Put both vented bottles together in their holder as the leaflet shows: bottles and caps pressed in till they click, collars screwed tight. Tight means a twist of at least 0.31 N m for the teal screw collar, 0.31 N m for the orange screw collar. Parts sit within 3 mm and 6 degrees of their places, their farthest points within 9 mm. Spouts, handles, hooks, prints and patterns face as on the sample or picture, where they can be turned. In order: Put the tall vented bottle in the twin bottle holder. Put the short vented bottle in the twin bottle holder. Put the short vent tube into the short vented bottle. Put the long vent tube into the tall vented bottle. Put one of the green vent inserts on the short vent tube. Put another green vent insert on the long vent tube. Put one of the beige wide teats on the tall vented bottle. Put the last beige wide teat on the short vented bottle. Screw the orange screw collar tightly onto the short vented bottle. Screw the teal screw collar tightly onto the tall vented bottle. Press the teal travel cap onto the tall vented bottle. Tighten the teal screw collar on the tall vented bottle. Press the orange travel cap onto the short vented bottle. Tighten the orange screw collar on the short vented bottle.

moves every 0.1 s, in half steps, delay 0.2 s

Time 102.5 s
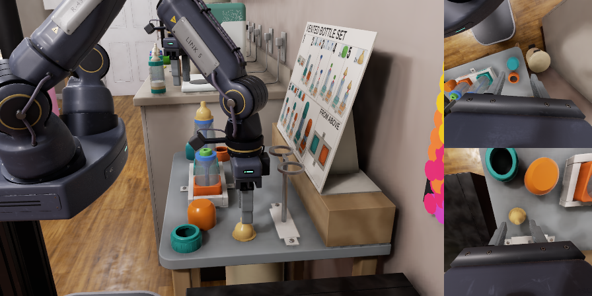C521 R507598409500600500493500600049e463480434 L468553522500600500533501594054e403457547

R500526500
R498512499
R498502499501500498497
hold
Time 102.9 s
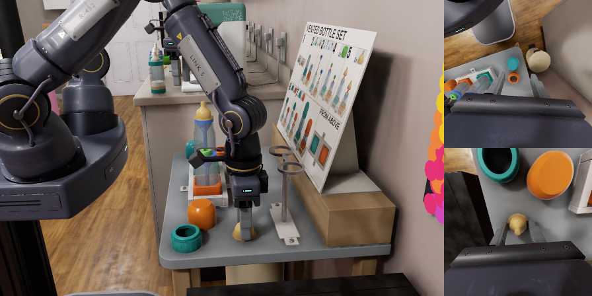C521 R506606409499600500493500600045e467485433 L468553522500600499533501594054e404457548

R500498500500500500497
hold
R498498499500500500497
hold
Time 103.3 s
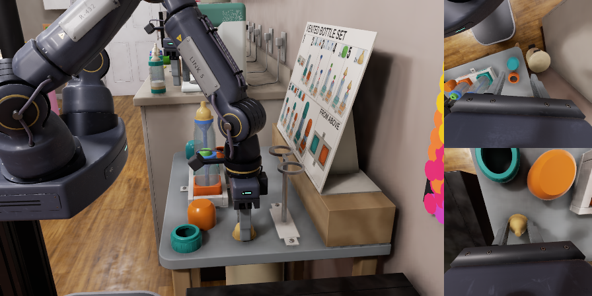C521 R506607409500600500493500600039e467485433 L468553522500600500533501594054e403457548

R498498499500500500497
hold
hold
hold
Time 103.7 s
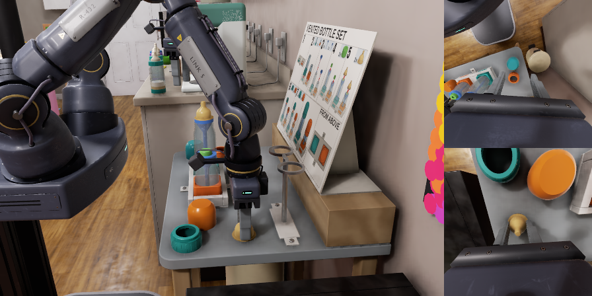C521 R506607409500600500493500600035e467485433 L468553522500600500533501594054e403457548

R497482501500500500497
R496460504500500500496
R490432515499500497508
R481414529500500500508
